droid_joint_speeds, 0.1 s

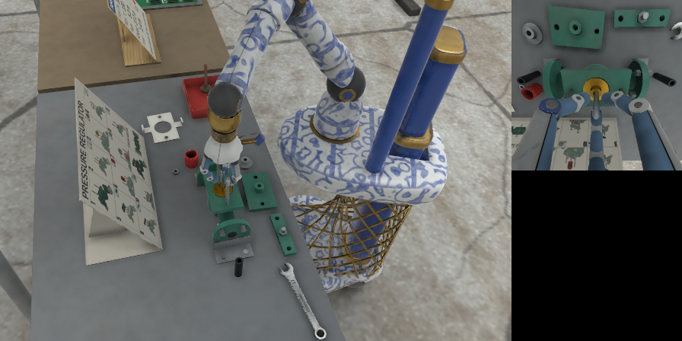R joints -6 34 61 97 -32 67 -8, 354 355 162, 0 1 -100, 10 100 1, 21, tips 0 -19 147, 15 8 146, -16 9 147. Torso joints 527. Base. Camera 221 1095 1063, 4 -65 -76, -99 -14 7

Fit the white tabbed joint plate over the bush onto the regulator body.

[0.10, -0.23, 0.15, -0.45, 0.27, 0.55, -0.26, 0.77, 0.000, 0.000, 0.000, 0.000, 0.000, 0.000, 0.000, 0.000, 0.000, 0.000, 0.000, 0.000, 0.00]
